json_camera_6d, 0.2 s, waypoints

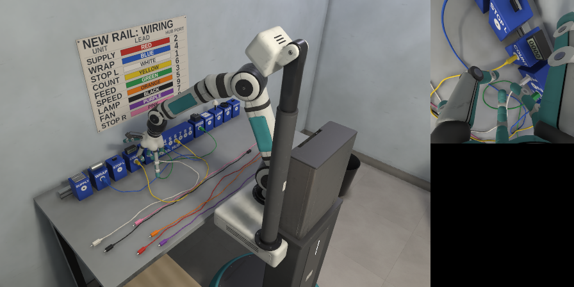R -300 58 1422, -33 68 66, 64 -35 68, 31, tips 0 -23 147, 113 -36 129, 14 19 147, -14 18 147, -113 -37 129. Base. Camera 969, 1 -82 -57
{"arm": {"position": [-0.300, 0.058, 1.422], "rotation": [-0.694, -0.645, 0.320, 0.640, -0.350, 0.685], "gripper": 0.031, "thumb": [0.000, -0.023, 0.147], "index": [0.113, -0.036, 0.129], "middle": [0.014, 0.019, 0.147], "ring": [-0.014, 0.018, 0.147], "little": [-0.113, -0.037, 0.129]}, "base": [0.000, 0.000, 0.000]}

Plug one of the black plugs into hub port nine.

{"arm": {"position": [-0.310, 0.091, 1.373], "rotation": [-0.827, -0.522, 0.207, 0.477, -0.459, 0.749], "gripper": 0.030, "thumb": [0.000, -0.023, 0.147], "index": [0.113, -0.036, 0.129], "middle": [0.014, 0.019, 0.147], "ring": [-0.014, 0.019, 0.147], "little": [-0.113, -0.037, 0.129]}, "base": [0.000, 0.000, 0.000]}
